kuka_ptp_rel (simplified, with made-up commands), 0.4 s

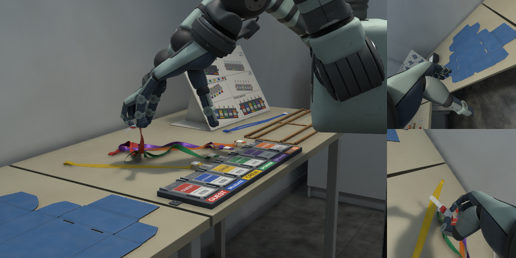R joints 135 -11 18 96 25 -5 26, 583 -99 115, 0 0 -100, 96 -27 0, 7, tips 15 25 90, 16 52 91, 5 38 53, -8 36 47. L joints 155 2 -86 121 -71 -21 -36, 327 458 270, 0 0 -100, -100 0 0, 81, tips 13 10 103, 18 -89 104, 3 -90 105, -11 -90 102. Torso joints 666. Base. Camera 161 1132 427, 20 -95 -24, -98 -21 -2

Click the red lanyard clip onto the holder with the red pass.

R: PTP_REL {A1 -0.72, A2 0.40, A3 -0.49, A4 -1.58, A5 -5.06, A6 1.12, A7 -7.72}
R: GRIP(0.0)
L: PTP_REL {A1 -0.02, A2 -0.08, A3 0.03, A4 0.03, A5 0.01, A6 0.01, A7 0.04}
